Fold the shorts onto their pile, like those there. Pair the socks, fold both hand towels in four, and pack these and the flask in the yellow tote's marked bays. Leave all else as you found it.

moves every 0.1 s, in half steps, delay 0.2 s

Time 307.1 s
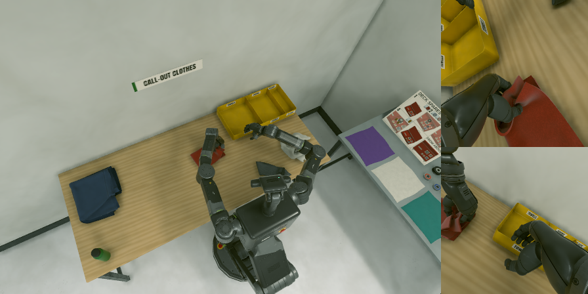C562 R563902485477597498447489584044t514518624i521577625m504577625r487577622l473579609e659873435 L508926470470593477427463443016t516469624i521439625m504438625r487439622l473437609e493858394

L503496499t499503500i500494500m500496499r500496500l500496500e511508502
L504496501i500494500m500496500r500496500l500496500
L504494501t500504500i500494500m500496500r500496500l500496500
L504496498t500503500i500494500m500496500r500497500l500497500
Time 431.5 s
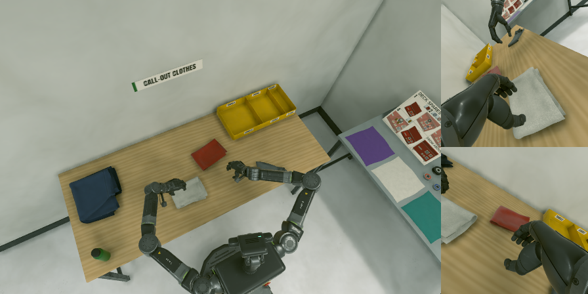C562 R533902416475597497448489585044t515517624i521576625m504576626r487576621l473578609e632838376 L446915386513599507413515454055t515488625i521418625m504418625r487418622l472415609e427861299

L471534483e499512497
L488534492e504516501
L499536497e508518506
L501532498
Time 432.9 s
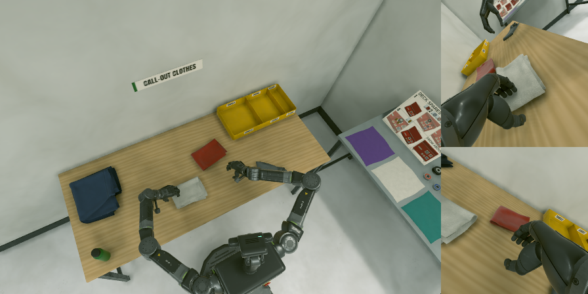C562 R533902416475597497448489585044t515517624i521576625m504576626r487576621l473578609e632838376 L441927383513599507413514454055t515488625i521418625m504418625r487418622l472415609e427867298

L499516497
L499514497
L501510498
L501508498
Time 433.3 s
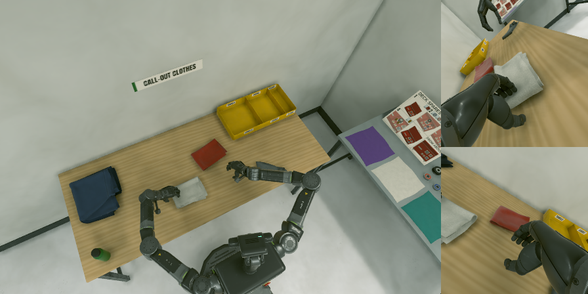C562 R533902416475597497448489585044t515517624i521576625m504576626r487576621l473578609e632838376 L441931383513599507413515454055t515488625i521418625m504418625r487418622l472415609e428869299

Lm500499500
hold
hold
L501508498498500499500t500497500i500501500m500500501r500505500l500505500
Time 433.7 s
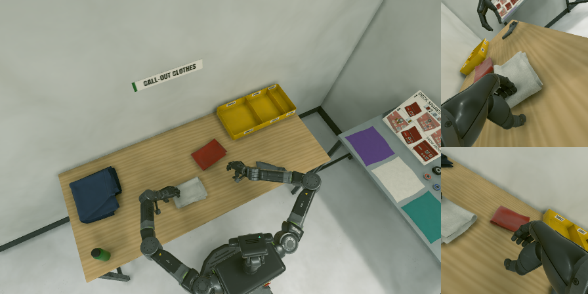C562 R533902415475597497448489585044t515517624i521576625m504576626r487576621l473578609e632838376 L441931383513599507413515454055t515488625i521418625m504418625r487418622l472415609e428870299

L504508498499500497500t500491499i500505500m500502500r500506500l500506500
L506508499501500498500t501479497i499511499m500505500
L506508499501500498500t501475495i499513498m500507499r500504500l500503500
L503506499501500498500t502474493i499517497m500509499r500505500l500505500
L501506498502500497500t499511502i500499500m500501501r500501500l500502500
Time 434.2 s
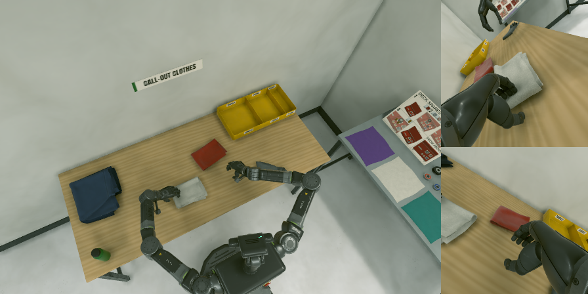C562 R533902416475597497448489585044t515517624i521576625m504576626r487576621l473578609e632838376 L442931384515599508413517454030t516470622i521425625m504423624r487424622l472421609e428870299

L502506497t498520505i500497502m500500502
L502506497499498497500t498522505i501497502m500500502r500501500l500501500
L506506499501500496500t500507501
Lt500500501i500501500m500502500r500502500l501502500
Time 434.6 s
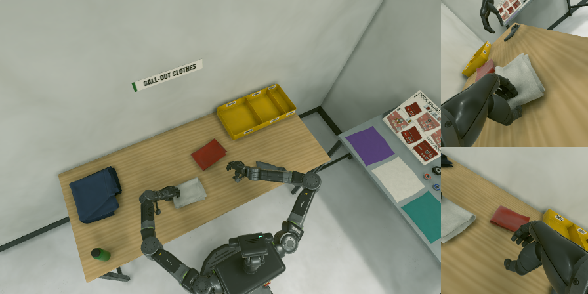C562 R533901415475597497448489585044t515517624i521576625m504576626r487576621l473578609e632838376 L442931384517598510414520454036t515478624i521428625m504426625r488426621l472424609e428871299

L504508498501500498500t500496500i500502500m500501500r500506500l501506500
L506510499502500497500t501490498i500505499m500502499r500506500l500506500
L506510499502500494500t502479495i500510498m500504499r500505500l500505500
L506508499503500492500t502477493i499512497m500505499r500503500l500503500
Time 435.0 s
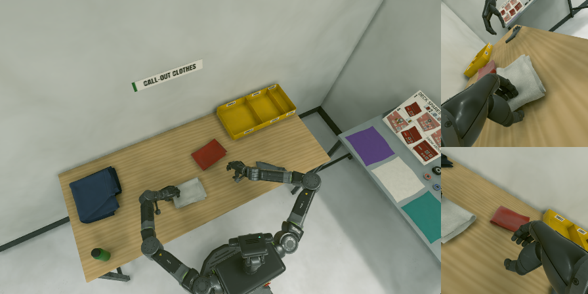C562 R533902415475597497448489585044t515517624i521576625m504576626r487576621l473578609e631838376 L443930384519598511414522454034t515478625i521429626m504428625r488430622l473428609e429872299

L504504498503500492500t503473489i499516495m500507498r500502500l500502500
L502504497503500495500t502479491i499516495m500508498r500503500l500503500
L501506498t501487495i500513496m500506499l500503500
Lt501493498i500510498m500504500r500504500l500503500
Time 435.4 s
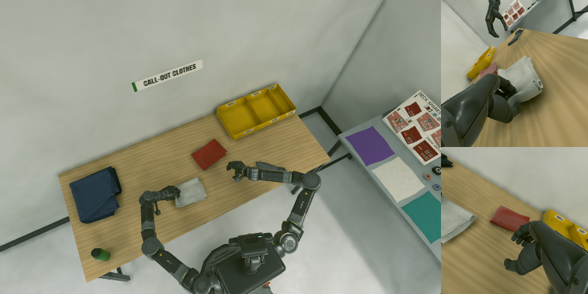C562 R533902416475597497448489585044t515517624i521576625m504576626r487576621l473578609e632838376 L444931385524596513415528455008t517457619i520436624m504434623r488434621l472432609e429874299

L499506497498500499500t500498500i500508499m500503500l500503500
Lt499501501i500506499m500502500r500504500
Lt499503501i500505499m500502500l500502500
Lt499504501i500503499m500501500
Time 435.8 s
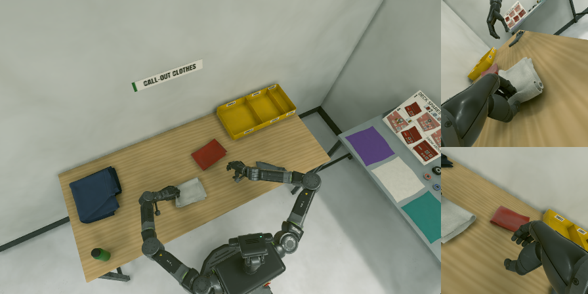C562 R533902415475597497448489585044t515517624i521576625m504576626r487576621l473578609e632838376 L444931385525596514416529455009t517460621i521436625m504435624r487437622l472437609e430874299

Lt499504502i500502500
Lt499503502m500500501
Lt500502501i500501500
Lr500503500l500501500
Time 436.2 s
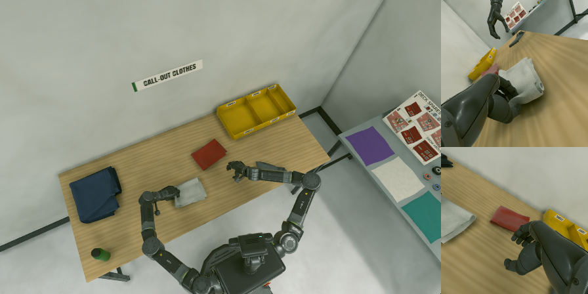C562 R533902416475597497448489585044t515517624i521576625m504576626r487576621l473578609e632838376 L444931385525596514416529455016t515467624i521437625m504435624r487438622l472438609e430874299

hold
L502506497501500498500
L502506497503500495500t500501500r500500499l500498500
L504508498505500489500i500499500
L506508499506500487500t501492498i500504499m500501500r500501499l500501500
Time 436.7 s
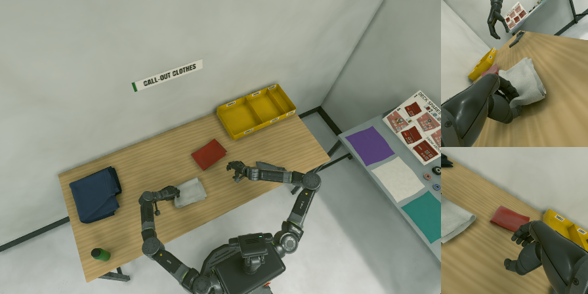C562 R533902416475597497448489585044t515517624i521576625m504576626r487576621l473578609e632838376 L444931385527595515416530455017t515468624i521437625m504436625r487439622l472439609e430875299

L506508499507500486500t502479493i500510497m500504498
L507508500507500486500t504468486i499517494m500508497l500501500
L506506499506500487500t504468484i499519493m500509497r500501500
L506508499m500509497r500502500
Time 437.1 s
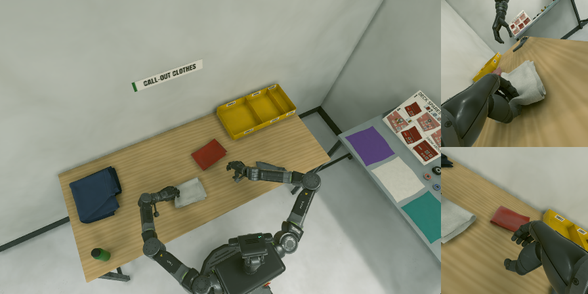C562 R533902416475597497448489585044t515517624i521576625m504576626r487576621l473578609e632838376 L445931386537591521420542457007t515459621i521438625m504437624r487439621l472439609e431878299

L506508499501502496500i500520492m501510496l500501500e514514504
Lt505472485i499521492m501511496r500504500l500502500
Li499521492
hold
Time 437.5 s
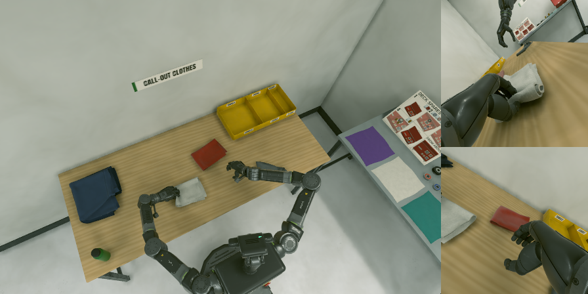C562 R533902415475597497448489585044t515517624i521576625m504576626r487576621l473578609e632838376 L446931386540589522422546458005t515458621i522438625m504437624r487440622l472439609e433881300

Li499522491m500511496l500501500
Lr501503499l500501500
hold
Lt506472484m501511496
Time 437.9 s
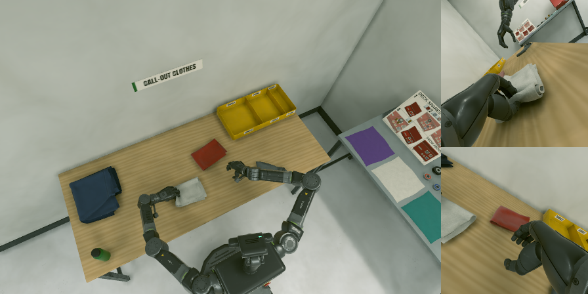C562 R533902415475597497448489585044t515517624i521576625m504576626r487576621l473578609e632838376 L446931386541589522422546458005t514458621i518438625m504438624r487441622l472441609e433881300

L502506497
hold
hold
Lr500503499l500501500
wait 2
L504498498499500502500
L506488499497500505500
L507474500496500507500t506471484
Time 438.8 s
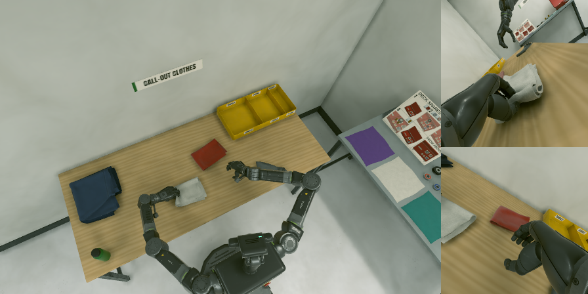C562 R533902416475597497448489585044t515517624i521576625m504576626r487576621l473578609e632838376 L446931386540589522421546459004t513458621i517438625m504438624r487441622l472442609e433880300

L509464501494500508500m501511496
L511456502493500510500
L512452503495498511500
L514450504496498509500
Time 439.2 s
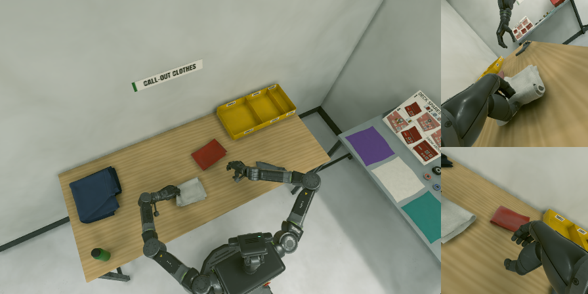C562 R533902416475597497448489585044t515517624i521576625m504576626r487576621l473578609e632838376 L447926387536591519419541457004t514458621i517439625m504438625r487442622l472442609e430876298

L516452506496500509500r500502500
L517454507494500508500
L517456507494500508500m500511496
L519458508496500509500i503522492e499466512
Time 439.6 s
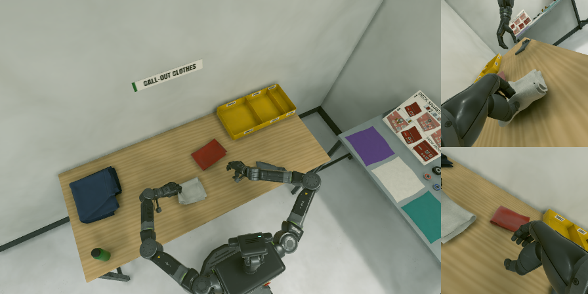C562 R533901416475597497448489585044t515517624i521576625m504576626r487576621l473578609e632838376 L450916388529594516417533456004t514458621i517439625m504439625r487442622l472442609e427870298

L519462508497500508500e501466513
L516468506497500505500t505470483i501522491r501502499l500501500
L511478502498500503500t504469483m501512495r501503499
L506486502
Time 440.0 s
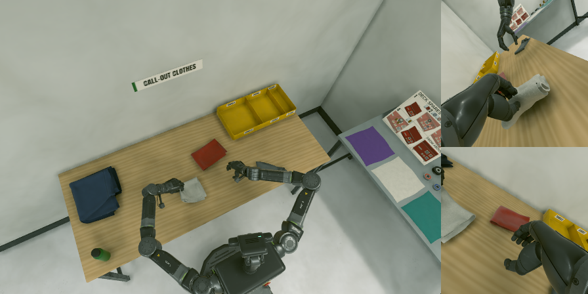C562 R533902416475597497448489585044t515517624i521576625m504576626r487576621l473578609e632838376 L453908390523596513415526454004t517459622i524440625m504439625r487443622l472442609e427864300

L503494499499500502500r500502500
Lt502468483l501501500
hold
Li493521491m500512495l500501500
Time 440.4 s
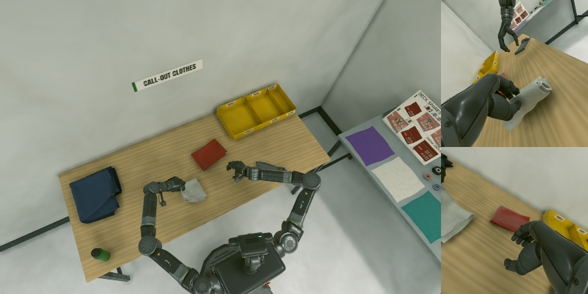C562 R533902416475597497448489585044t515517624i521576625m504576626r487576621l473578609e632838376 L454906390521597511415524454003t518458622i526441625m504439625r488445622l472443609e428863300

Lt502468482m500513495r500502500
Li496523490
Li502524490
Ll500501500
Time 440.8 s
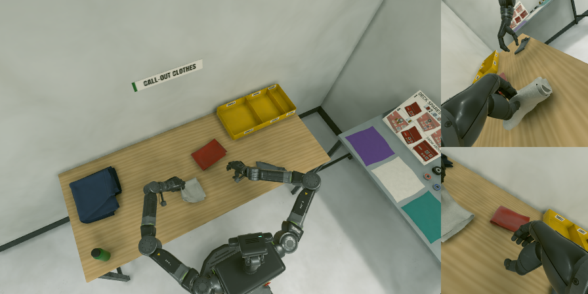C562 R533902416475597497448489585044t515517624i521576625m504576626r487576621l473578609e632838376 L454906390521597511415524454003t514457622i517439625m503440625r487446622l472444609e428863300

Lr500501499
Lm501513494
hold
hold
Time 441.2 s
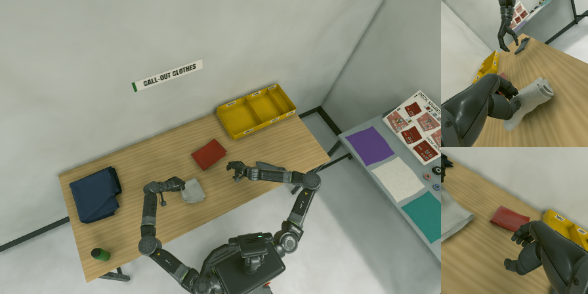C562 R533902416475597497448489585044t515517624i521576625m504576626r487576621l473578609e632838376 L454906390521597511415524454003t517458622i523440626m503440626r487447622l472445609e428863300

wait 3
R499492497 L509486501
R499486497 L519474508500498500500
R499482497 L528462512501496503500
R501478498 L533454515501496503500
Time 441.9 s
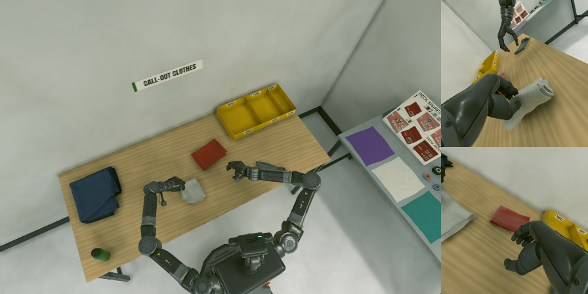C562 R532900416475597497448489585044t515517624i521576625m504576626r487576621l473578609e632838376 L456904391521597511415524454003t517458622i523440626m503440626r487447622l472445609e428862301

R500476500 L535448516499494502500t504468481
R498476499 L533444515499494502500
R497476501 L528446512499492502500
R497478501 L519446508499486502500e499464502
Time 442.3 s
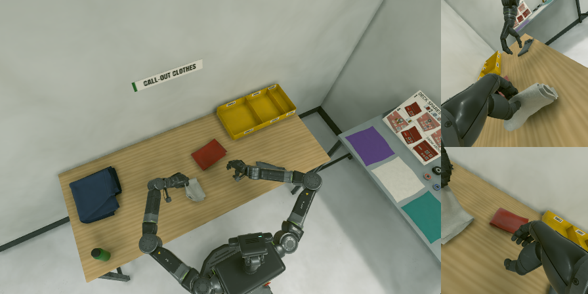C562 R532896416475597497448489585044t515517624i521576625m504576626r487576621l473578609e632836375 L463894395519597511416522450003t517458622i523440626m503440626r487447622l472445609e429857303

R497480501 L512450503500478500500e491462489
R496480499 L507450500503472499500r500501500
R494480501 L507452500503470499500
R496484502 L504452501501468498500
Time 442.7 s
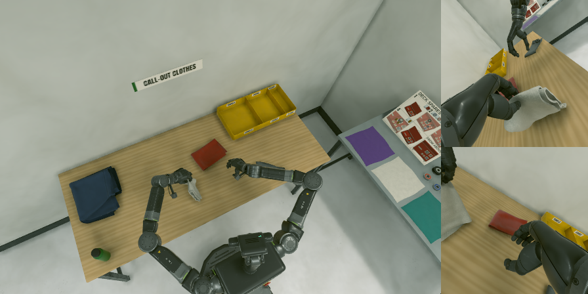C562 R532893416475597497448489585044t515517624i521576625m504576626r487576621l473578609e632835375 L466885397517598513423522440003t517458622i523440626m503440626r487447622l472445609e428849301

R498484503 L504456501502468497500
R498484503 L503458499504468498500
R495486504 L503462499503468499500
R495488504 L501464498501466498500e498452484
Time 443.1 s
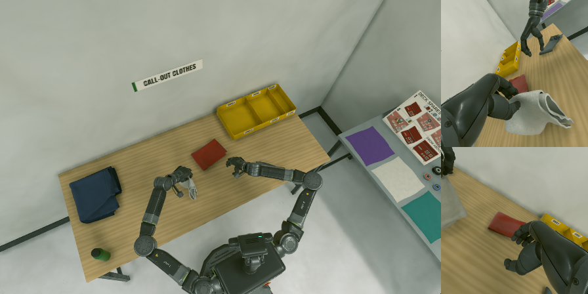C562 R531890417475597497448489585044t515517624i521576625m504576626r487576621l473578609e631833375 L467876397515597518439524425003t516458622i523440626m503440626r487447622l472445609e425842296

R495488504e492492502 L500470500501466498500e501450484
R495488504501500503500 L498474499503468499500
R492486504 L497472498504468501500
R493492503501498503500 L496476495504468501500
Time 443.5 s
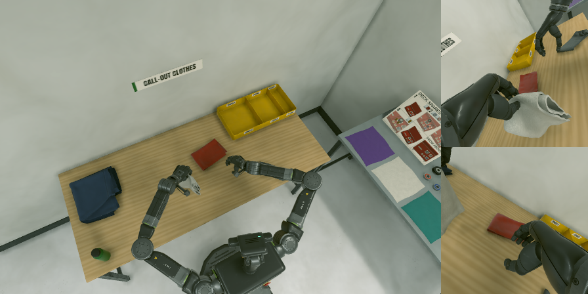C562 R530887419475597497448489585044t515517624i521576625m504576626r487576621l473578609e630832375 L467869398510597522459525412003t515458622i523440626m503440626r487447622l472445609e425832293

R492490504502498504500 L493476496504468501500
R492492504501500506500 L491478496503468499500t506468482
R491490506 L491478496503466499500e513460492
R491490506501500503500 L489480495504466501500i496523490e515462496
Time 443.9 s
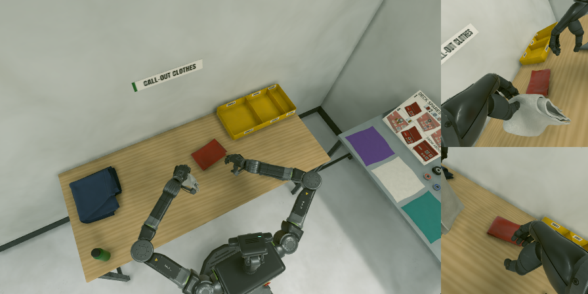C562 R529886420472596497447487584044t515517624i521576625m504576626r487576621l473578609e629832376 L466865398504596527480527406003t514458622i523441626m503439626r487447622l472445609e427824290

R489490505501500503500 L487482494504468501500e514470500
R489492505499500504500 L484484494503468499500t506467482e512478501
R488492504501498506500 L482482495503468499500t506467481l500501500e512480501
R488492504 L480484494504468501500m501515493r500502500
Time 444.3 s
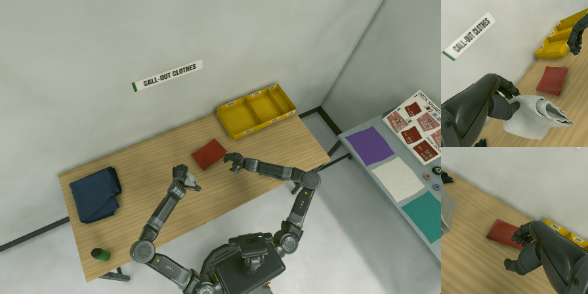C562 R526884422470595497448486584044t515517624i521576625m504576626r487576621l473578609e628832376 L463861397497595530503530405002t514458622i526442626m503439626r487447622l472445609e429817289

R487492506501500503500 L478486493504468501500
R487492506501500503500 L478488493504468501500
R488496504501500503500 L479492491504470501500
R489496505501500503500 L481494492503474499500
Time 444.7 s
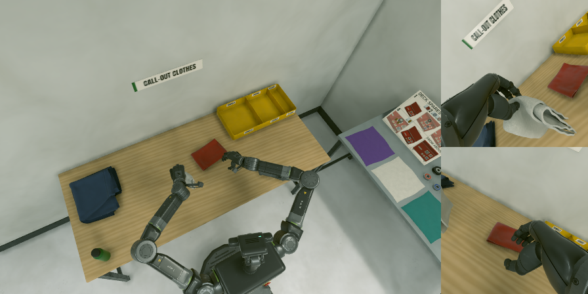C562 R523883424467594497447484584044t515517624i521576625m504576626r487576621l473578609e626832377 L458858397490594531528533410002t513458622i526443625m503439626r487447623l472446609e431814290

R491496503501500503500 L483496493503478499500
R492498502501498503500 L486496496502484501500
L493498496t508466481
L498498496500496500500
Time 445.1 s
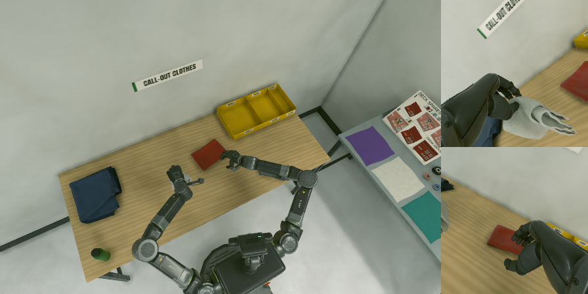C562 R521883425465594497447483583044t515517624i521576625m504576626r487576621l473578609e625833378 L454858396485594531542535416002t512458622i526444625m503439626r487447623l472446609e432813291

hold
hold
R501496498
hold
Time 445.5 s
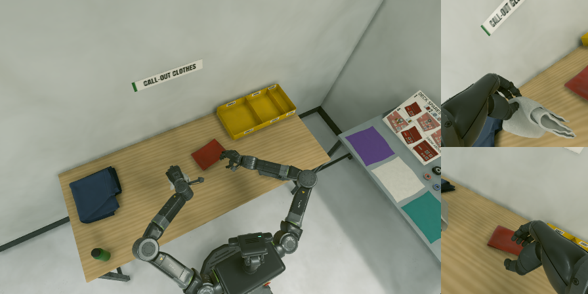C562 R521883425465594497447483583044t515517624i521576625m504576626r487576621l473578609e624833378 L454858396484594531543535417002t512458622i526444625m503439627r487447623l472446609e433813291

hold
B500499500
B501495500
B503490500
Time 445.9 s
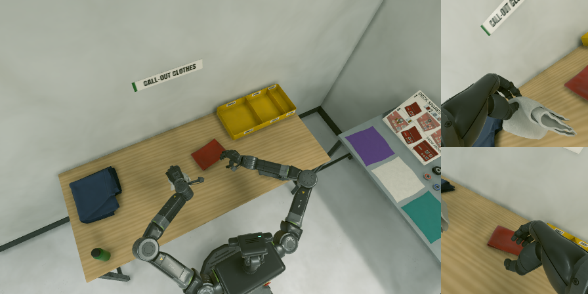C562 R521883425465594497447483583044t515517624i521576625m504576626r487576621l473578609e625833378 L454858396484594531543534417002t512458622i526444625m503439627r487447623l472446609e433813291

B506484500
B508477500
B509471500
B511466499
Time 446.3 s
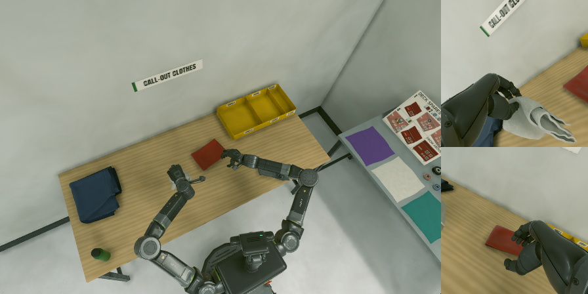C562 R525882428465594497447483583044t515517624i521576625m504576626r487576621l473578609e629833383 L457858399484594531543535417002t512458622i526444625m503439627r487447623l472446609e438813296

B513460499
B514455500
B515452500
B517447499
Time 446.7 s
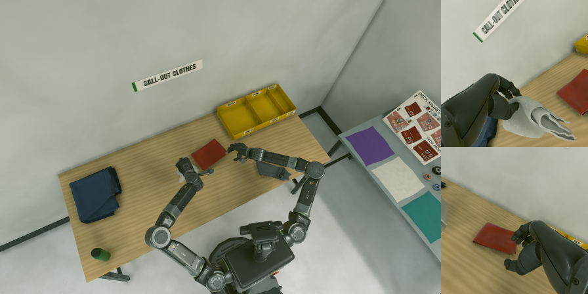C562 R537883441465594497447483583044t515517624i521576625m504576626r487576621l473578609e642833396 L469858411484594531543534417002t512458622i526444625m503439627r487447623l472446609e450813309

B518444499
B520440500
B521438500
B521436499
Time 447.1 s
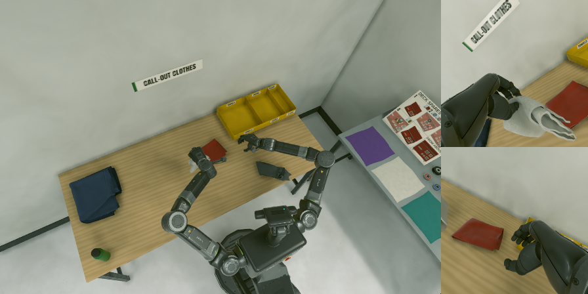C562 R554883458465594497447483583044t515517624i521576625m504576626r487576621l473578609e660833414 L487858429484594531543534417002t512458622i526444625m503439627r487447623l472446609e468813327

B521435499
B521433499
B521434500
L499496497 B521434500
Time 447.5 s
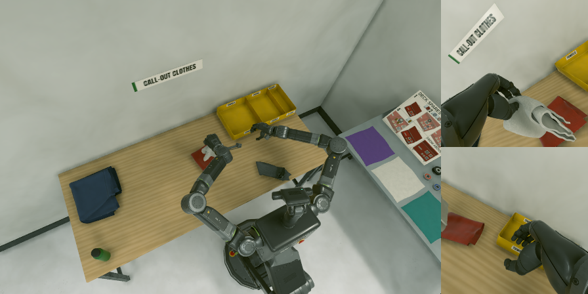C562 R576883480465594497447483583044t515517624i521576625m504576626r487576621l473578609e682833435 L508858451484594531543534416002t512458622i526444625m503439627r487447623l472446609e490813349

B521435499
B521436499
B520439500
B519441500
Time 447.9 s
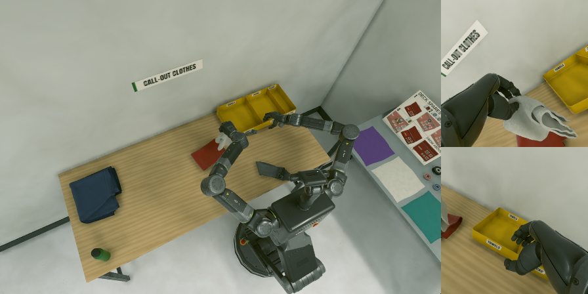C562 R598883501465594497448483583044t515517624i521576625m504576626r487576621l473578609e703833456 L530858472484594531543534416002t512458622i526444625m503439627r487447623l472446609e511813370

B518444499
B517448499
B515452500
B514456500
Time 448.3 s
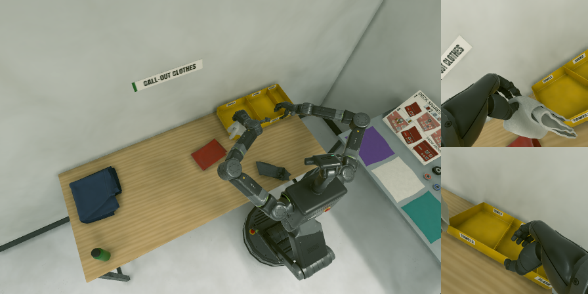C562 R617883520465594497448483584044t515517624i521576625m504576626r487576621l473578609e722833474 L549858492484594531542534416002t512458622i526444625m503439627r487447623l472446609e529813389

B513461500
B511466499
B509472499
Lm502516493 B507478500
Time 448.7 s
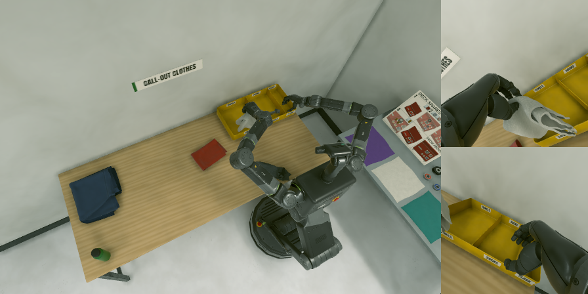C562 R631883534465594497448483584044t515517624i521576625m504576626r487576621l473578609e735833487 L563858505484594531542534416002t512458622i526444625m503439627r487447623l472446609e542813401

B505484500
B503490500
hold
hold
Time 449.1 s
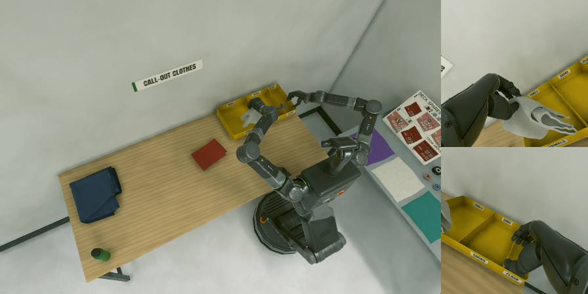C562 R638883540465594497448483584044t515517624i521576625m504576626r487576621l473578609e741833492 L570858512484594531542534416002t512458622i527444625m504438627r487447623l472446609e548813407

hold
hold
hold
hold
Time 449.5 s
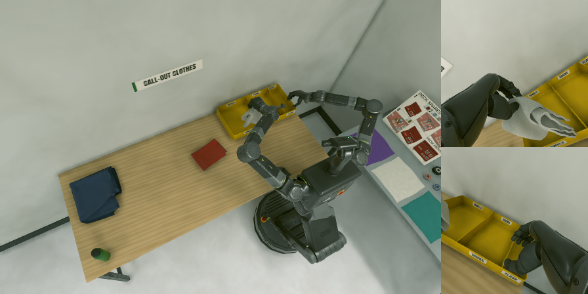C562 R638883540465594497448483584044t515517624i521576625m504576626r487576621l473578609e741833493 L570858512484594531542535416002t512458622i527444625m504438627r487447623l472446609e548813407

hold
hold
hold
hold
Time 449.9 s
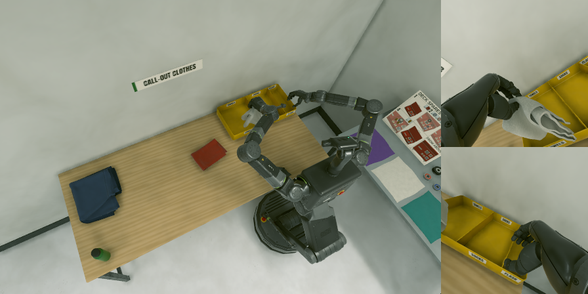C562 R638883541465594497448483584044t515517624i521576625m504576626r487576621l473578609e741833493 L570858512484594531542534416002t512458622i527444625m504438627r487447623l472446609e548813407

hold
hold
hold
hold
